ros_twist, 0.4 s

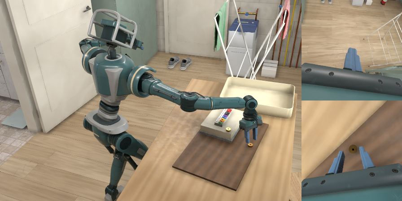R 249 -791 60, -5 -19 -98, -96 29 0, 40. L 586 353 154, 73 6 -68, 10 -99 2, 0. Base. Camera -1037 -1394 1173, 59 61 -53, 70 -72 -5

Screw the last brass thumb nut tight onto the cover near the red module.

right_twist: {linear: {x: -0.005, y: -0.002, z: -0.064}, angular: {x: 0.00, y: 0.00, z: -0.02}}
right_gripper: {position: 0.014}
left_twist: {linear: {x: 0.000, y: 0.000, z: 0.000}, angular: {x: 0.00, y: 0.00, z: 0.00}}
left_gripper: {position: 0.000}
cmd_vel: {linear: {x: 0.000, y: 0.000}, angular: {z: 0.000}}
